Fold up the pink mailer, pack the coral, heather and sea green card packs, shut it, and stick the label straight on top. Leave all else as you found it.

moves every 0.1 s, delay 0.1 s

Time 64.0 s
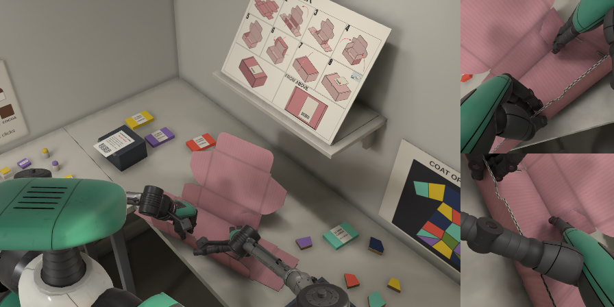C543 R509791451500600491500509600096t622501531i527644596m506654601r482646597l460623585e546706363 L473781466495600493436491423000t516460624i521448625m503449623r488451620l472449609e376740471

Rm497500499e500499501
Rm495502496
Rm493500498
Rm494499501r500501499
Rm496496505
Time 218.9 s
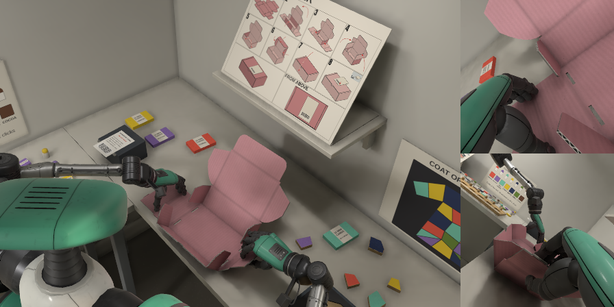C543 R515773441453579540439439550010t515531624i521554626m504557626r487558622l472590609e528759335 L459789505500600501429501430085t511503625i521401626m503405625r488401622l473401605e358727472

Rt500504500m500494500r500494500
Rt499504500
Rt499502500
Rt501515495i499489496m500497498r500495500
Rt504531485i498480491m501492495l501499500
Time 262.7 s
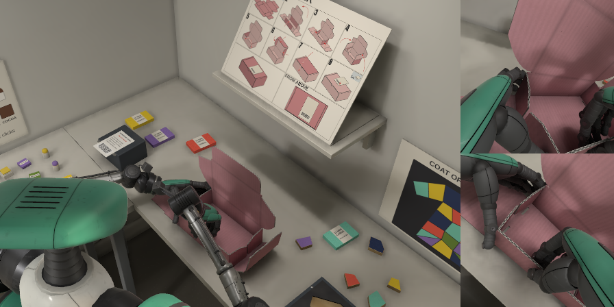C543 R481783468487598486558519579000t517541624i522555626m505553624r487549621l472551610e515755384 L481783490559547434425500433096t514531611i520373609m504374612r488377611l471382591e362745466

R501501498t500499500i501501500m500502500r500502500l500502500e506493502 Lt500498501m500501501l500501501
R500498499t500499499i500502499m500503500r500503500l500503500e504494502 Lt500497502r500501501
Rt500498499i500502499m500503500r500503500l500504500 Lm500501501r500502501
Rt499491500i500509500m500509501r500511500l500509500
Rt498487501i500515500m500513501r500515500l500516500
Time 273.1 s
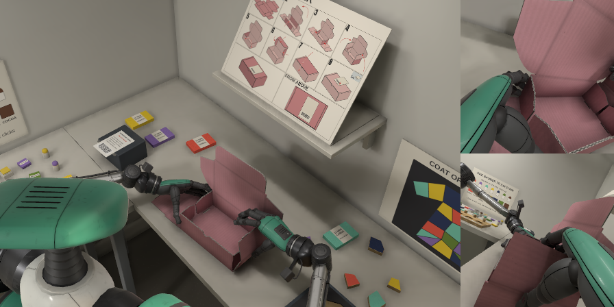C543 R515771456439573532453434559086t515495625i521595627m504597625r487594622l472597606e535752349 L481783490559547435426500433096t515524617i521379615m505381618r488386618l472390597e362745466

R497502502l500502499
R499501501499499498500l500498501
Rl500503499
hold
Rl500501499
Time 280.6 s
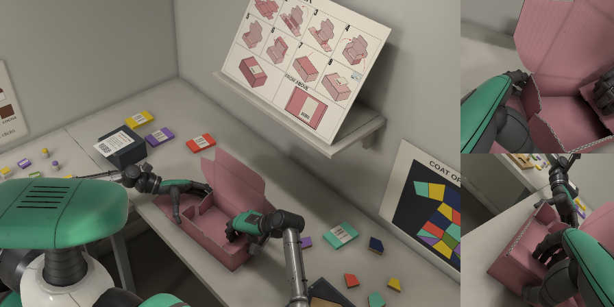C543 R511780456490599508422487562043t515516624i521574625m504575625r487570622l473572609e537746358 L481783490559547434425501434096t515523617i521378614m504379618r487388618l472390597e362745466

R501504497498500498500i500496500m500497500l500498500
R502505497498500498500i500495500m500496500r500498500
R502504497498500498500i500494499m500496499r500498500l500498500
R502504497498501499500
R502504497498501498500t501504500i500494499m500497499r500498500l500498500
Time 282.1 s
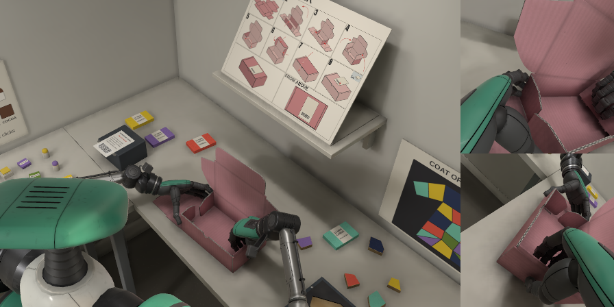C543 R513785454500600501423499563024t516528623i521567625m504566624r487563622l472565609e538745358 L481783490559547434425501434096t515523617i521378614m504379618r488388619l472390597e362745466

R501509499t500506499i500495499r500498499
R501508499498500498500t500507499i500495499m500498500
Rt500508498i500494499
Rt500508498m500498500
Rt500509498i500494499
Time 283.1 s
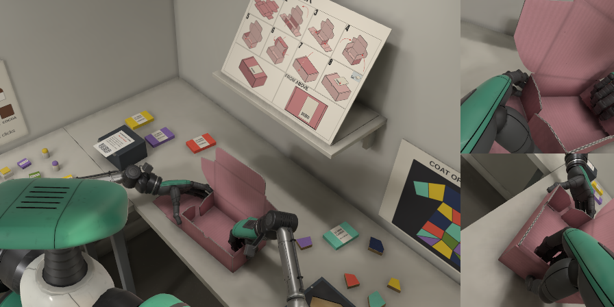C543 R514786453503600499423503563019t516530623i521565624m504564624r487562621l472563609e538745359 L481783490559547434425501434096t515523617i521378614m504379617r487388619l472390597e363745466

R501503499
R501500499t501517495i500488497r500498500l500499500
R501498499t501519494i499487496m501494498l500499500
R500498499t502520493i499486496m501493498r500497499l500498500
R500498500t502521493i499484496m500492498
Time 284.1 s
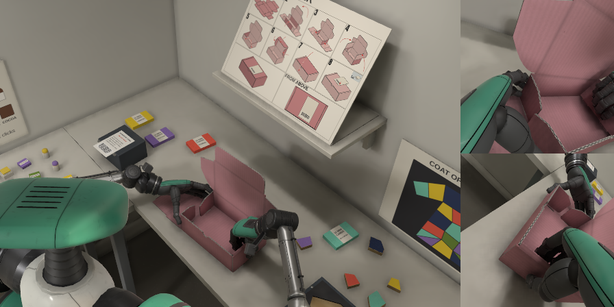C543 R514785453503600498423503563016t516532623i521564626m504563625r488561621l472559609e538744359 L481783490559547434425501434096t515523617i521378614m505379617r488388619l472390597e362745466

hold
Rt503529487i498480492m500489495
hold
Rt503530486i499479492
hold
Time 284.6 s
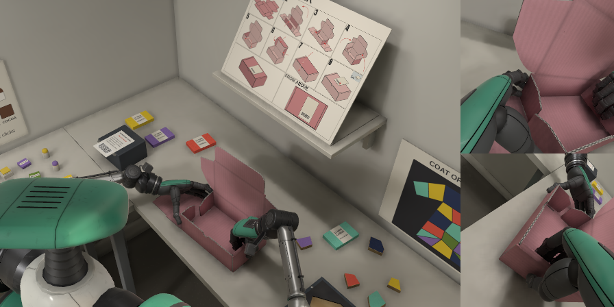C543 R514785453503600498423503563015t516533623i520563625m504563625r488561621l472559609e538744359 L481783490559547434425501434096t515523617i521378614m505379617r488388619l472390597e362745466

R500500500501500501500t504532485i499478491m501488494r500497499
R501500499503500504500
R501500498505500506500t504533484i498476491m501487495
R502500498505500507500 Li500506504m498509503
R502500498506500506500t505534483i501475490m501486494r500496499
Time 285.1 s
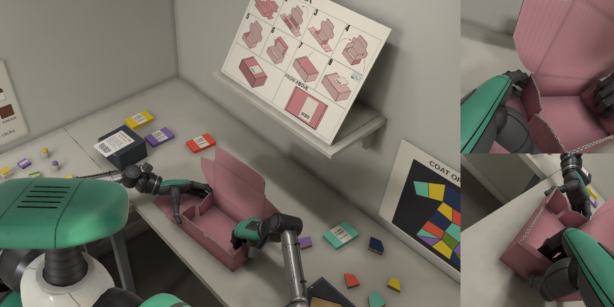C543 R514785453496600503423495563014t515534623i517563625m504562626r488561621l472559609e538746356 L481783490559547434425501434096t515523617i521377614m505379618r488388619l472390597e362745466

R503500498506500506500
R502501498505500506500t505535482i503474489m501486493
R502500499504501505500t505535481i502473488m500485492r501495498
R501500500503501503500
R501499500
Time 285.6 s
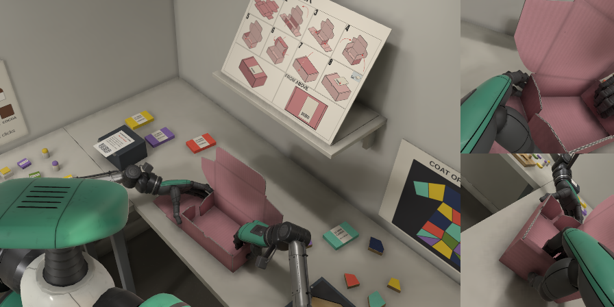C543 R514785453487599510423484562012t515536622i518563626m503562626r487561622l472559609e537748353 L481783490559547434425501434096t515523617i521377614m504379618r488388619l472390597e362745466

Rt505534482r500494498l500498500
hold
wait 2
R501499499501500502500
R501499499502500504500
R501500499503500504500
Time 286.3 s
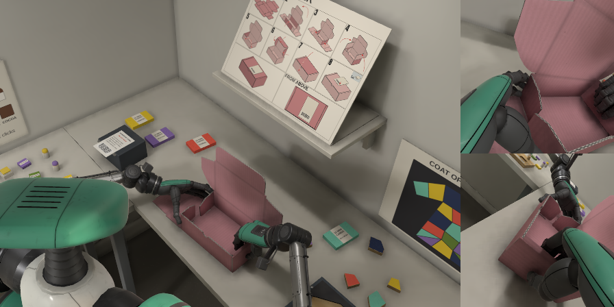C543 R515785453486598512424481562011t516536622i520563626m503562625r487560621l472558609e537748352 L481783490559547434425501434096t515523617i521377614m504379618r488388619l472390597e362745466

R501500499504501504500t503533483
R502499499503501504500
R501499499502501503500
hold
R501500500501500501500
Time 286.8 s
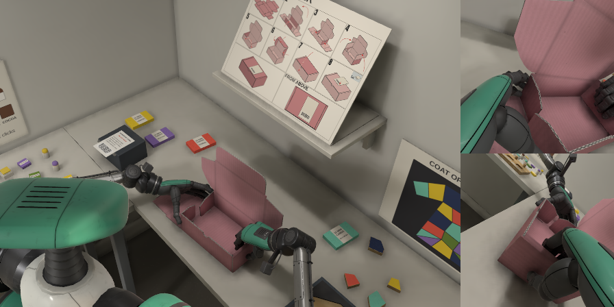C543 R515785452481597516425475561011t516536622i520563626m503562625r487561622l472559610e536749350 L481783490559547434425501434096t516523617i521377614m504379618r488388619l472390597e363745466

R501499500
hold
Rt503532484m502485492l499498499
hold
hold
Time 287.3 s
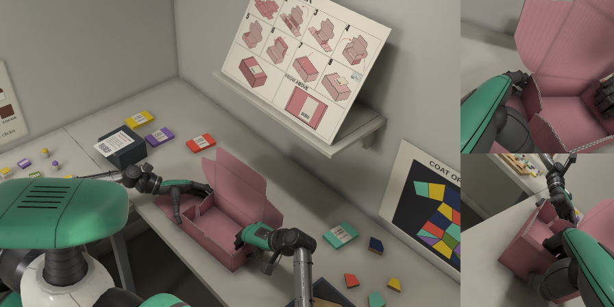C543 R515785452481597516424475561011t516536622i520563626m503562625r487560622l472559609e536750350 L481783490559547434425501434096t516523617i521377614m504379618r488388619l472390597e363745466

R499499500500501500500t501517493i500486495m500492496r500497499l500499500
R499499501498501498500t499500500i499500500m499500500r500500501l501500500
R498499502496501495500t500499500i500501500m499501500r500501500l500501500e504493505
R498500502494500493500t500499500i500501500m500501500r500502499l500502500
R498500502493500491500r500501499
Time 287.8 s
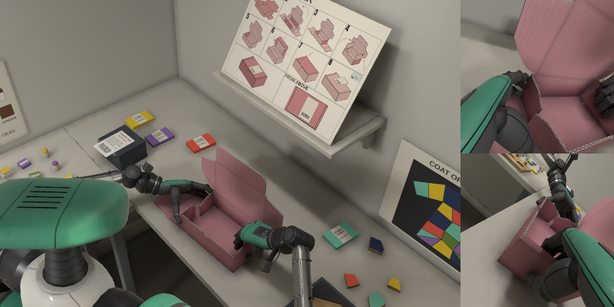C543 R515785453484598513424479562016t516533623i520565626m504564626r487562622l472560609e537748352 L481783490559547434425501434096t515523617i521377614m504379618r488388619l472390597e362745466

R497501502492500490500
hold
R499501500498500497500t500502499
Ri500499499m499500499
R500500500t500503499
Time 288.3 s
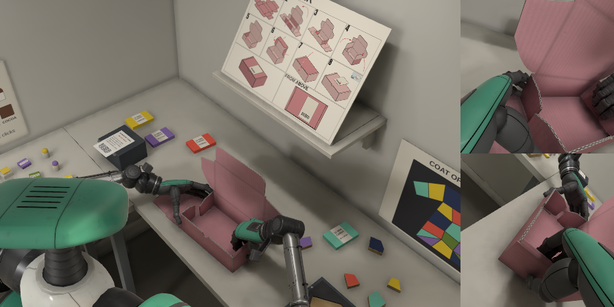C543 R514785453496600504423495563018t517532623i520566626m504564626r487563621l472561609e538746356 L481783490559547434425501434096t515523617i521377614m504379618r488388619l472390597e362745466

Rt499497501i501496499m500499499r501500500l500503500
R500500500500500501500t500509499i500489498m501495499r501495500l500499500
Rt502524491i500482494m501491497
R501500499501500502500t504538480i499476490m501488495
R501499499502500502500i499477490m501490496r500494498
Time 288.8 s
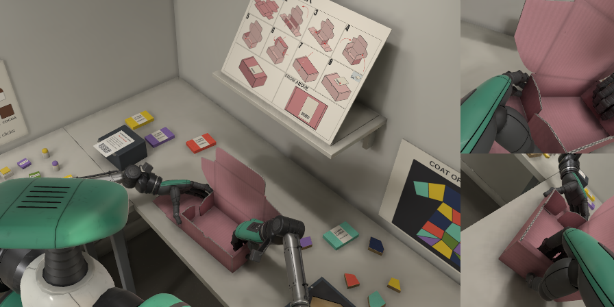C543 R514786453495600504423494563012t517535623i521562625m504561624r488560622l472561609e538746356 L481783490559547434425501434096t515523617i521377614m504379618r488388619l472390597e362745466

R500499500502500502500t504535481i499476490m501489496r500493497l500498500
R500499500502500502500t504533482r501492497
R500500500502500502500
R500500499501500502500
R500499499501500502500
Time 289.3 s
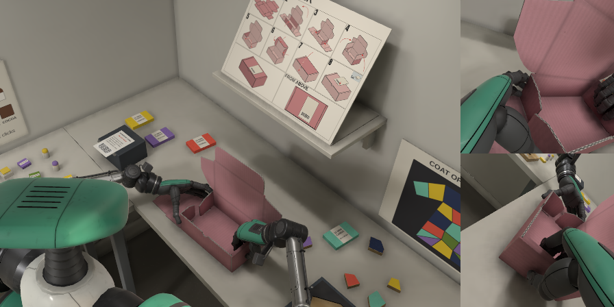C543 R514786453492599507423489563009t517538622i523561625m505560625r488558622l472559609e538746354 L481783490559547434425501434096t514523617i521377614m504379618r488388619l472390597e362745466

R500499500
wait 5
Lt500494502i499507503
hold
hold
Rt502518493i497487496m500495498r500496499
R499501500500500499500t501500500i500499500m500499500r500499500
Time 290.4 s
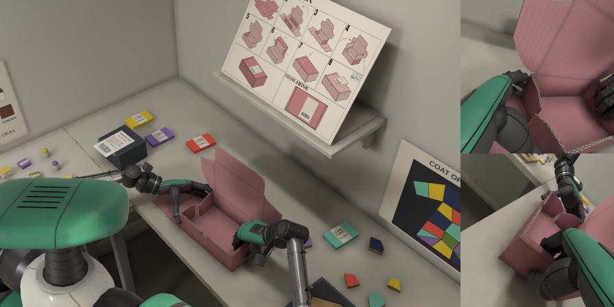C543 R515785453491599508423488563008t517538622i523561625m505560625r488558622l472559609e538747354 L481783490558547434425501434096t515523617i521377614m504379618r488388619l472390597e362745466

R499502500498500498500t500499500i501501500m500501500r500501500l500501500
R499504501497500497500
R500506501496500496500t500502499i500499499
R499507500497500496500t498498501i497497499m499500500r500499500l500503500
R499507500497501496500t498503500i497494498m499498499l500499500
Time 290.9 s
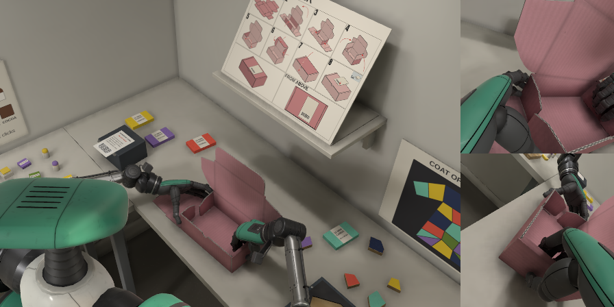C543 R514786453495600504422493563014t518534622i524564626m505562625r488560622l473560609e538746355 L481783490558547434425501434096t515523617i521378614m504379618r488388619l472390597e363745466

R500506500497501497500t499513497i498490498m500496499r500498499
Rt502523492i499487496m500494498r500496499
hold
Rt502517494i499490497l500499500
Rt501511496i500493498m500498499
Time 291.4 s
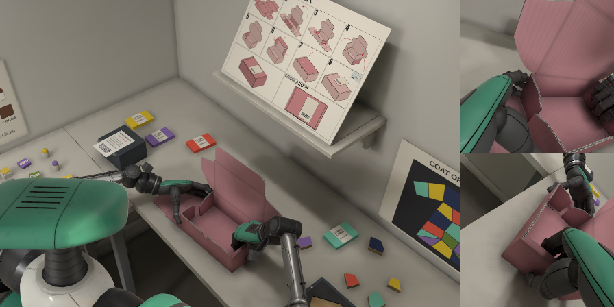C543 R514788453498600501423498563009t516536623i521560625m504560624r488558622l473559609e538746357 L481783490559547434425501434096t515523617i521378614m504379618r488388619l472390597e362745466

Rt501507498i500495499m500499500
Rt502517494i499490497m500497499r500497499
R500501500501500501500t504531485i499483493m501493497r500495498
R501500500502500502500t505539478i499478490m501490495r501494498
R501500500503500504500
R500499500504500504500i495479491m500490496l500498500
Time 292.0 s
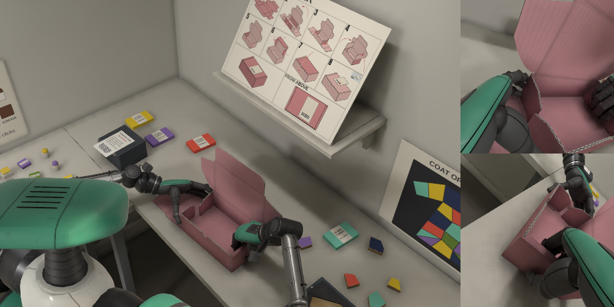C543 R515788453497600503423496563005t519538622i527558625m505557623r488556621l473558609e537746356 L481783490558547434425501434096t515523617i521378614m504379618r488388619l472390597e362745466

R500499498504500505500m500492497
R500499499504499505500t502536479r500495498
R500499500504500505500i503478490
R500500500
R500499500502501502500
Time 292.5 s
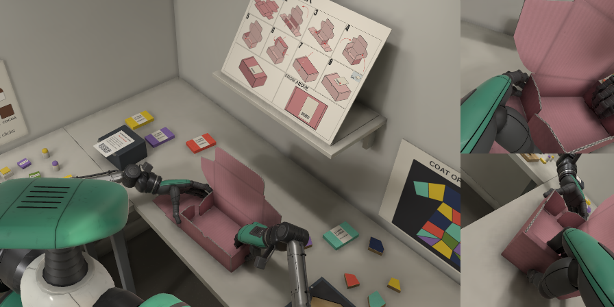C543 R515788452490599508423487562004t517539622i516558625m504557624r487556621l473556609e537748353 L481783490558547434425501434096t514523617i521377614m504379618r488388619l472390597e362745466

Rr501494497l500498499
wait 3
Rt502534480i503477490l499499500
hold
hold
R499501501498500498500 Lt500497501i500503501m499505501
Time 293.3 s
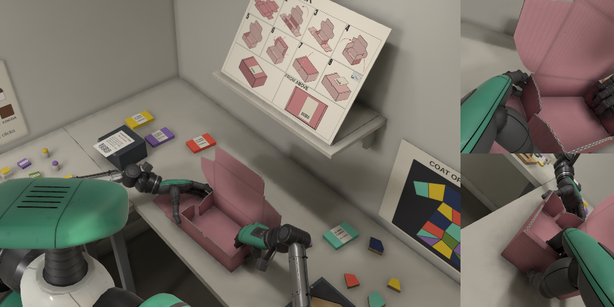C543 R515788452488599510423485562003t518540622i518558625m504557624r487556621l471556609e537748353 L481783490558547434425501434096t514523617i521377614m504379618r488388619l472390597e363745466

R498502501496500495500 Lt501500500i500500501m500500501r500500501
R498503502495501494500 L500501500t500501499i500499499m500499499r500499499l500499499
R498504501495501494500r501495498l501500500 L499500502t498502499i500499499m500499499r500498499l500498498
R498505501495500493500 L495500507t499503498i500499498m500499498r500497498l500497498
R498506501495500493500 L489499513t498503498i500498498m500498498r500496498l500497498
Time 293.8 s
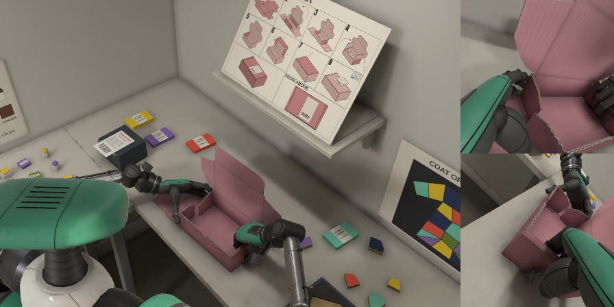C543 R515788453496600503422495563003t518540622i518557625m504557624r488555621l472556609e537747355 L481783490558547434425500434096t513525616i521375612m505377617r487386618l472388596e362745466

Rt501534480 L481497520t501509493i500494494m500493493r500489492l499490491
R499506500498501498500 L475493523t502510492i500495495m499493492r500486489l498489488
L471485520i500497497l498492491e485487501
L471477513t501503497r500493494l499496495
L477471499503500501500l500499499
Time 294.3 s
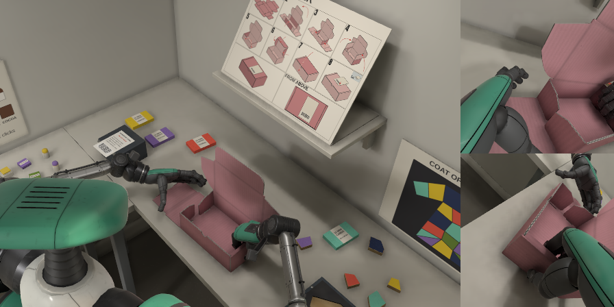C543 R514788453501600500423501563003t517539622i518557625m504556624r488555621l472556609e537746357 L470779500559547434425500433096t515536607i521370607m504369608r487371606l470376584e359743465

Rt500535479m500493497l500499500 L486471485506500502500
L499476477511500503500
L508484475515499504500m500501500l500499500
L515490474518499504500
L516492474519499504500
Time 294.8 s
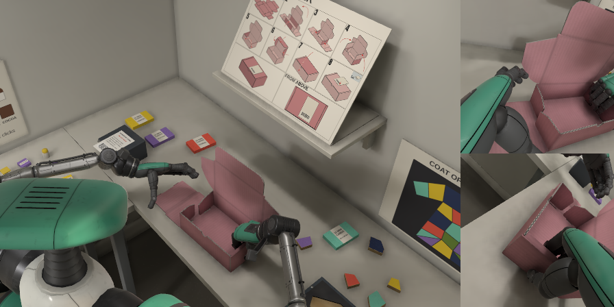C543 R514788453501600500423501563003t517539622i518557625m504556624r488555621l473555609e537746357 L466768491557561445426508433096t515536606i521370607m504370608r487369604l469375583e347732464

L516493474519500504500
L516493474518500504500
L516494474519500505500
L517495473519499505500
L517494474520498505500
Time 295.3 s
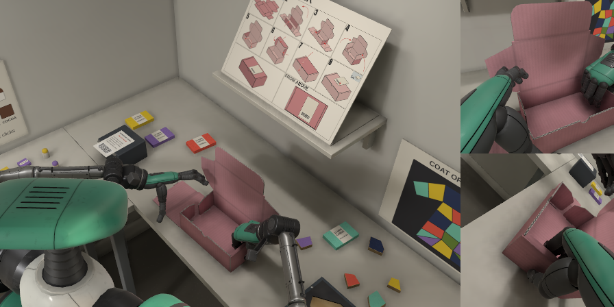C543 R514788453501600500423501563003t517539622i518557625m504556624r488555621l473555609e537746357 L474766478552579468425525438096t515536606i521370607m504370608r487369604l470376585e347726466

L517494474520498504500
Rt499535479m501494498r500497499l500501500 L517494474520499505500
L517495473520499505500
L517495474520499505500e530519506
L517496474520499504500e534519505
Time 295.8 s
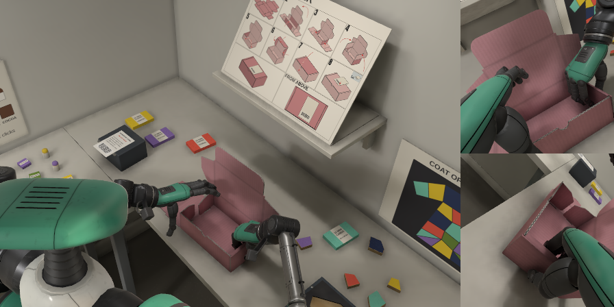C543 R514788453501600500423501563003t517540622i518557625m504557624r487555621l473556609e537746357 L482763466546589499424539448096t515536606i521370607m504370608r487369604l470376585e355735468

L516496476518499504500e534517504
L513497479515499504500
L508498487510499503500
hold
L501500500501500500500
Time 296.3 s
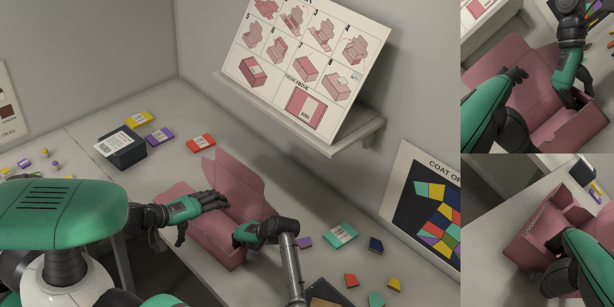C543 R514788453501600500423501564003t517540622i518557625m504557624r487555621l473556609e537746357 L488761456541588523423547457096t515536606i521370607m504370608r487369604l470376585e370743469

hold
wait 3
L500501502
hold
L501500502
hold
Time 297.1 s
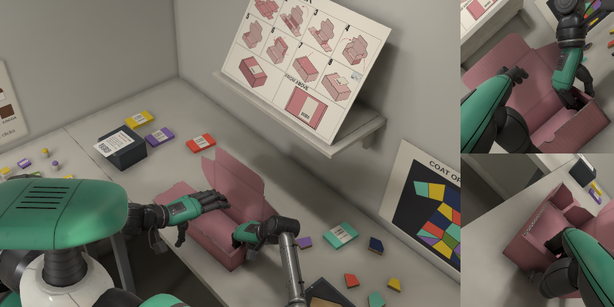C543 R514788453501600500423501564003t517540622i518557625m504557624r487555621l473556609e537746357 L488761457541588523423547457096t515536606i521370607m504370608r487369604l470376585e370743469

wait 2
Lt502499501
Lt525484509i501497498m500497501
Lt555452508i503493495m500491501r499497499l498499499
Lt564419491i505490493m500482497r497494498l495499499
Lt537400469i504493495m501483495r496489495l492499498
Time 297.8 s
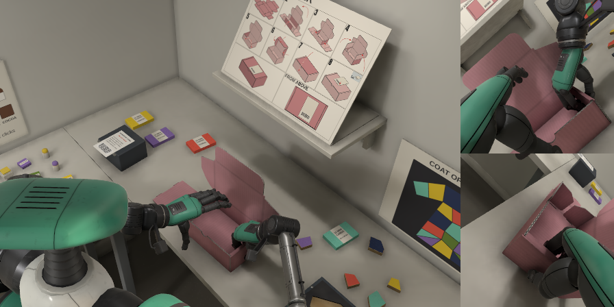C543 R514788453501600500423501564003t517540622i518557625m504557624r487555621l473556609e537746357 L488761457541588523423547457096t543519616i522366604m504365608r487368604l469376585e371743469

Lt490406460i503494495m501488494r496490494l492500499
Lt473439471r498494496
Lt481476489i500500501m500499499l498499499
Lt490500504i495515515m499514512r500505505l499499499
Lt492517513i490546529m499561524r501537522l501513511
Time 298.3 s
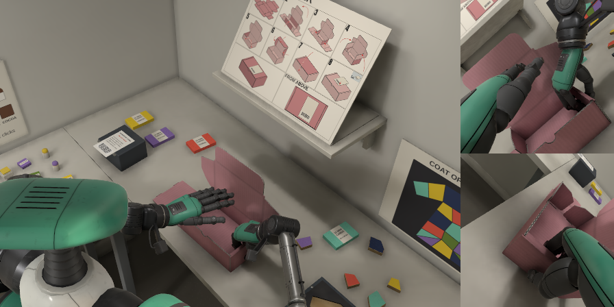C543 R514788453501600500423501564003t517540622i518557625m504557624r487555621l473556609e537746357 L488761457541588523423547457032t564399573i527357597m505347602r482355597l460377585e371743469

Lt483531513i491577526m500598497r505584511l508554519
Lt473541505i496572512m502586461r507594469l515580492
Lt469540494m504545454r506561448l514565461
Lt479525494i500517497r502518459l512527460
Lt488513495i500507498l504504481
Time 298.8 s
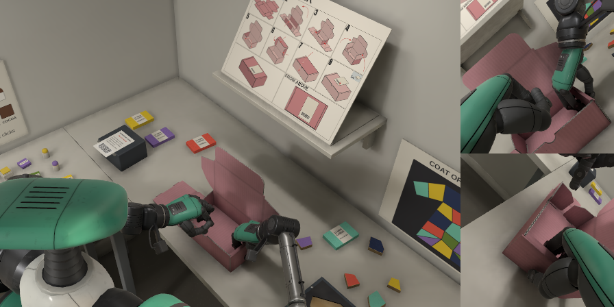C543 R514788453501600500423501564003t517540622i518557625m504557624r487555621l473556609e537746357 L488761457541588523423547457000t534442586i517443627m506454585r489459582l474458582e371743469

Lt495503498i501507498m500500495r500500496l501501494
L504503494500500499500t497502499i501504499l500499496
L514508476502501497500t499501499l500499497
L524513464503501495500t499501499
L530516469e536525489
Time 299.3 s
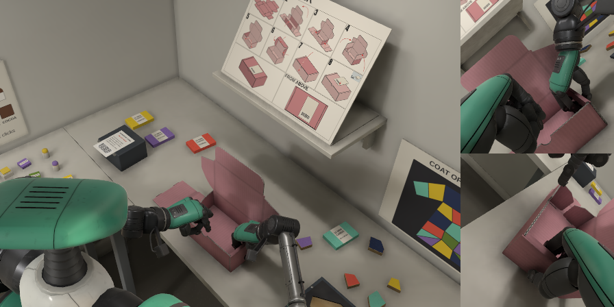C543 R514788453501600500423501564003t517540622i518557625m504557624r487555621l473556609e537746357 L490762453543587523423549458000t521455581i518452625m506456575r490460566l477461560e373746468

L530517484501500498500e531516491
L525517497e522509494
L518517502
R500505500 L510516503
R500504500 L504513503
